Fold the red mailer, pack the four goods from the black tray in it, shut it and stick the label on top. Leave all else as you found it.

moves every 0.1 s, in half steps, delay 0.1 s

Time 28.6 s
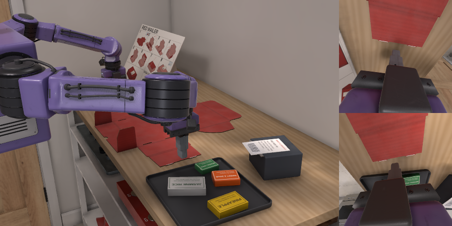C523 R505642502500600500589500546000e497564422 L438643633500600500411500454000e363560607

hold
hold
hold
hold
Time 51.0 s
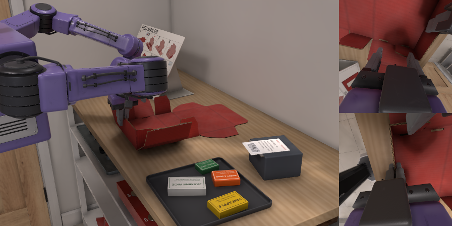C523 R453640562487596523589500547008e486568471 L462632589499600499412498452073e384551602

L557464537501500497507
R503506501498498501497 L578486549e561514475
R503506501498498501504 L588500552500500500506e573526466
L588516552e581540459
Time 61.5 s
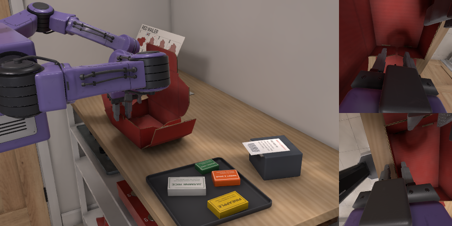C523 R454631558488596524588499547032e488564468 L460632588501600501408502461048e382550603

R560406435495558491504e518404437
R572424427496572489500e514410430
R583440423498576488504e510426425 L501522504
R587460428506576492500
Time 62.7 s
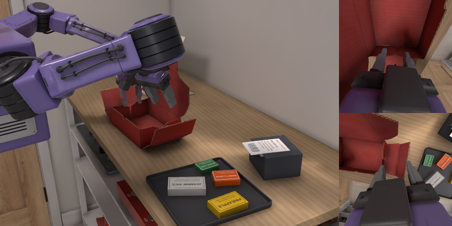C523 R495607521534590529571496430059e494539426 L460632588501600501408502461048e382550603

R580538418508532497500e493530418
R568546420e492542414
R553544433500504500500e489538430
R529532461
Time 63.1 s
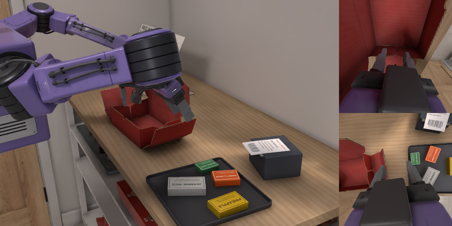C523 R509612506542587526551501414059e493543412 L460632588501600501408502461048e382550603

R514516485
hold
hold
hold
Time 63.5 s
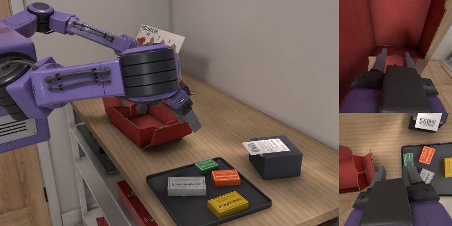C523 R512615501543587526551501414059e491547406 L460632588501600501408502461048e382550603

hold
R504504507
R508504510
R508504510
hold
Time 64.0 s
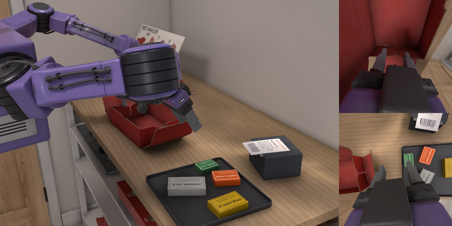C523 R512616501543587526551500414059e492547407 L460632588501600501408502461048e382550603

R504504505
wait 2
R499530511
R496554520
R486564534
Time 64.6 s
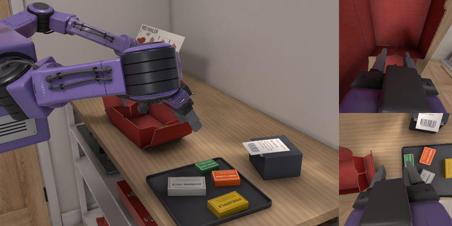C523 R513617502543587526551500414059e492547407 L460632588501600501408502461048e382550603

R480546547
R471514557
R468488562e509488558
R467472564e506484559
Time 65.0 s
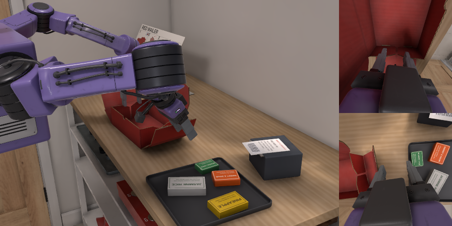C523 R509625509543587525551500414059e495548417 L460632588501600501408501461048e382550603

R466474567e503484564
R465482569e499482572
R463492572e497484573
R462500574e495492578
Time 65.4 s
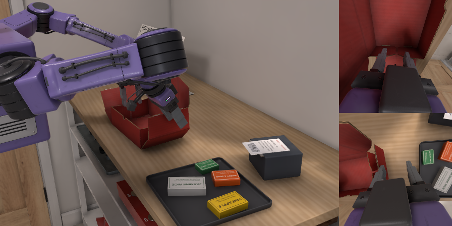C523 R502620520543587525551500414059e496544429 L460632588501600501408502461048e382550603

R463506572e492498577
R465514569e490504575
R468526566e489510572
R473546556e490522565
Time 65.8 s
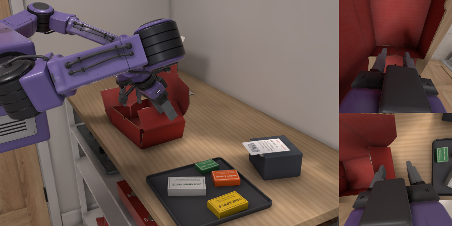C523 R495620532543587526551500414059e494543443 L460632588501600501408502461048e382550603

R481558543e492528551
R491562524e496532533
R499560511e500534519
R501554504
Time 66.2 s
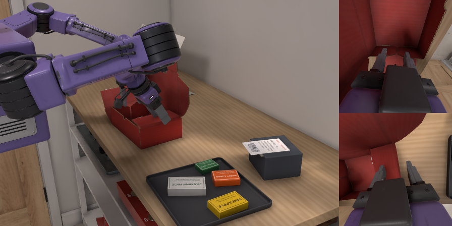C523 R490628540543587526551500414059e493548454 L460632588501600501408502461048e382551603

R503552503500498500496
R503548503
R503548503498500501484
R502542506
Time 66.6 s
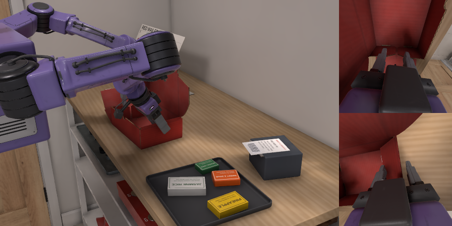C523 R490637541543586526551501414056e493552456 L460632588501600501408502461048e382550603

R501538508498500501496
R502536506
R505538502e501526502
R506540500
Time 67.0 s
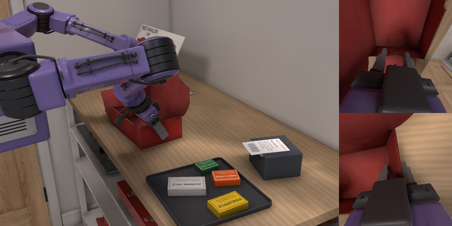C523 R489643541543587526551501414037e492556459 L460632588501600501408502461048e382550603

R506542500
R506540500
hold
hold
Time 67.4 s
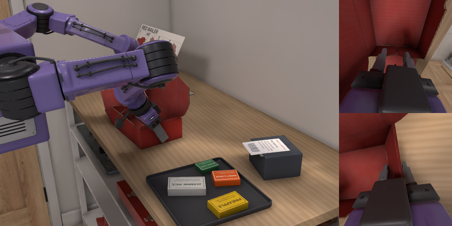C523 R489645541541588525551500414036e492558459 L460632588502600501408502461048e382551603

R508534504
hold
hold
R511520502504500494496
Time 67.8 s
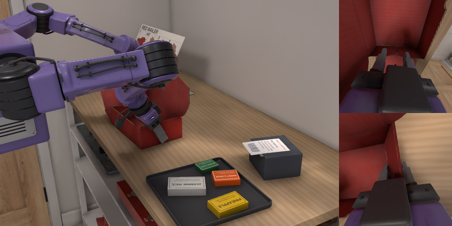C523 R488646541540589524551500414036e492558459 L460632588501600501408502461048e382551603

R513508500506500494490
R515498495506500494490
R520492489506500494490
R518494490506498492490
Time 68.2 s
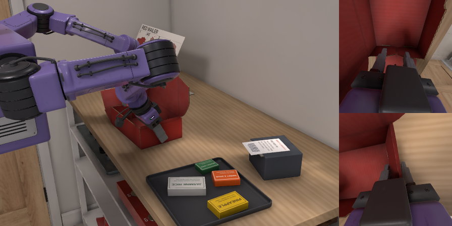C523 R489645540540589523550500414029e492557459 L460632588501600501408502461048e382551603

R517498494506498492490
R512498498504498494490
R509500501502500495490
R507500502501500496491
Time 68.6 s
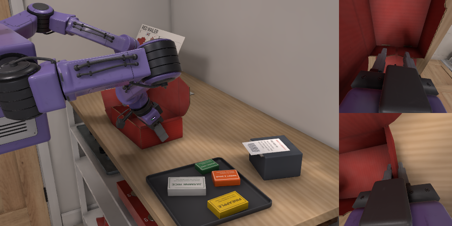C523 R490644539541588525551501414015e493556456 L460632588501600501408502461048e382551603

R505500502501500496493
R505500502501500497493
R505502502501500497493
hold
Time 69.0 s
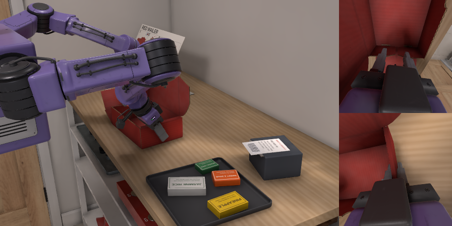C523 R490644539542587525551500414013e493556456 L460632588501600501408501461048e382551603

hold
hold
hold
hold
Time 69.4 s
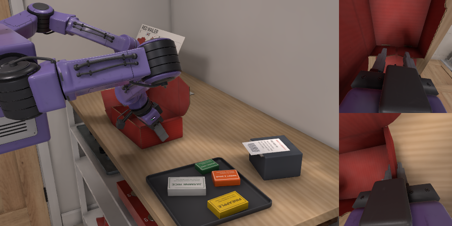C523 R491644539543587525551500414013e493556456 L460632588501600501408501461048e382551603

hold
R505510502500500500508
R505518502
R505522502
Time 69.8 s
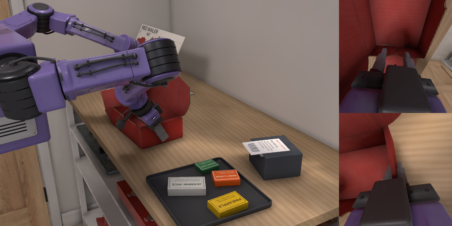C523 R491644539543587526551500414013e493556457 L460632588501600501408502461048e382551603

R505524502500500500500
R505526502
R503528503500500500508
R503530503
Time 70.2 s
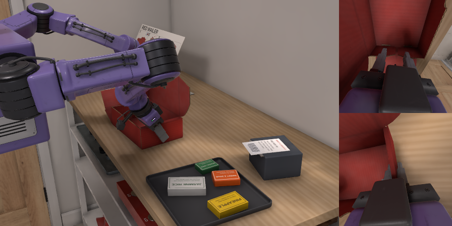C523 R491645539543587526551501414014e493556457 L460632588501600501408502461048e382551603

R503532503
R504532505500500500500
Re501520502
R506528504
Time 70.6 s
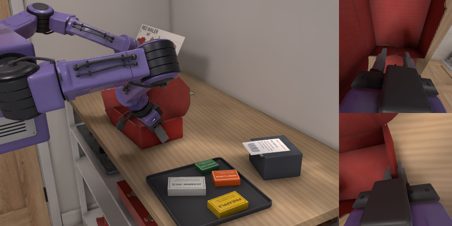C523 R490646539542587525551500414014e493557457 L460632588501600501408502461048e382551603

hold
hold
hold
hold
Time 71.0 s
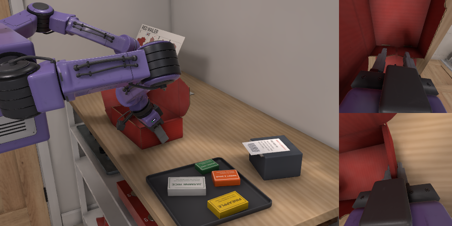C523 R490646539541588525550501414014e493557457 L460632588501600501408502461048e382551603

R506520504501498497506 L501492504
R506516504 L500462506498498501503
R506510504 L496434512499486498500
R506506504 L489420518500472494505e458466506
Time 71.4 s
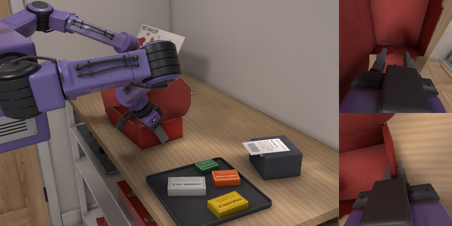C523 R490646539541588525551500414014e493557456 L460628588501600501408501460051e381549603

L483426525501454489500e448470507
L480438528503442484504e441474507
L478448533503434484500e441478506
L474454536502432482500
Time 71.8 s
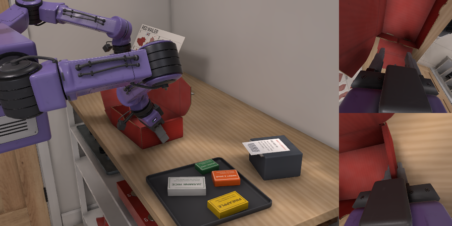C523 R491646539541588525552501414014e493557456 L456615593508600503424508435058e372543604

L476464540500434481500
L476474542499434479500
L480482541496436476500
L482488540493436473500
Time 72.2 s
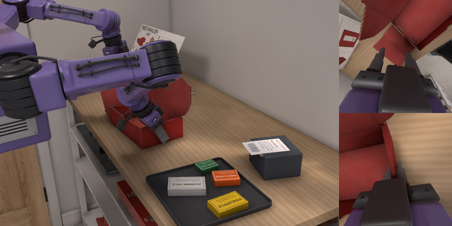C523 R491646539541588525552501414014e493557456 L452608600518598509459516410058e361541605

L482494540490438472500
L481498543490438472500e437530502
L481500544490438472500e443534500
L481502544490436472500
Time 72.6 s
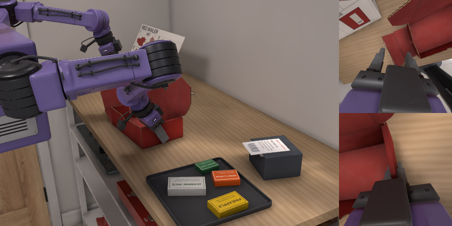C523 R491646539541588525552501414014e493557456 L448607607531594513501514401058e349544605

L483504544490436472500
L481508544490440472500
L474520553492452477500
L466532562494464483500
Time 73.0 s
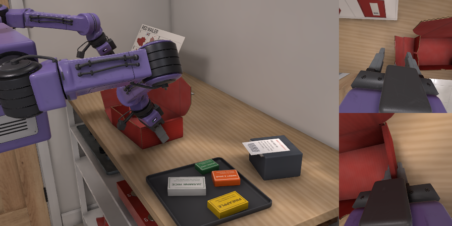C523 R491646539541588525552501414014e493557456 L445607614540589521536506407058e340550604

L464542563
L469544553499492496500
L482532534
L493516515
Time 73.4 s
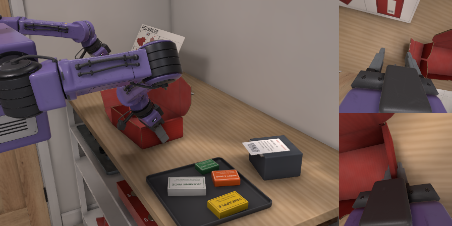C523 R491646539541588525551501414014e493557456 L439614626543587525551499414058e333556603

hold
hold
hold
L499528503
L499554503500498500500
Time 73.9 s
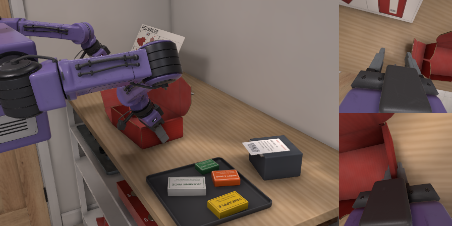C523 R491646539541588525551501414014e493557456 L438615627543587525551500414058e332556603

L502570495
L513560483
L524534464
L534504450
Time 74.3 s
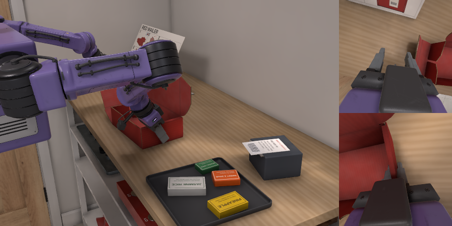C523 R491646539541588525551501414014e493557456 L439626626543587526552500415058e334556604

L536478443
L537466441500500500503e530484507
L536466443501500502503
L537470441
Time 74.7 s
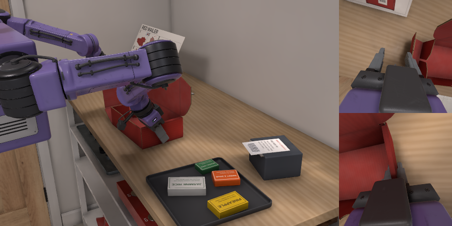C523 R491646539541588525551501414014e493557456 L444624617543586526552500415061e340553605

L539480440
L541490435
L543502434
L543506434
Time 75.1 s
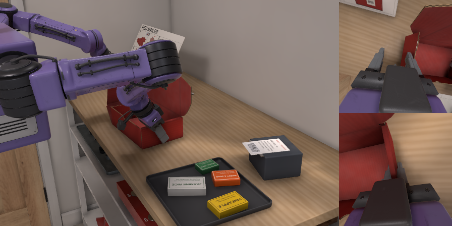C523 R491646539541588525551501414014e493557456 L451619606542587526553500415061e348549606

L540514438
L537526443
L531542454
L524554464e551514500
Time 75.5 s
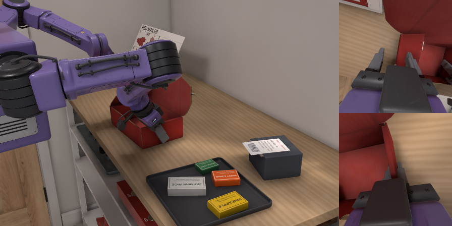C523 R491646539541588525551501414014e493557456 L458621594543587526552500415061e361544606

L514558478
L508556491
L502552499
L501550502500500500494
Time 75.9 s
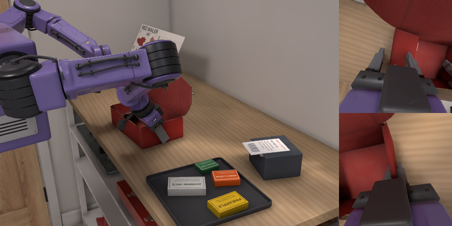C523 R491646539541588525551501414014e493557456 L461629589543587526552500415061e369547605

L501546502
L502544499500500500480
L504538499
L503536497500500500496
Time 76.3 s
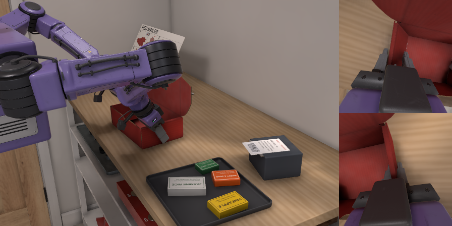C523 R491646539541588525551501414014e493557456 L461639589543586526552500415039e372550605

L502534499
L501536502
L501536502
L501532502
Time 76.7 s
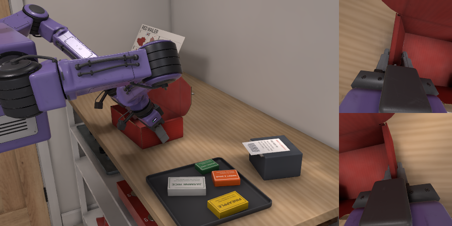C523 R491646539541588525551501414014e493557456 L462645588543586526552500415036e374553605

L501528502
hold
hold
hold
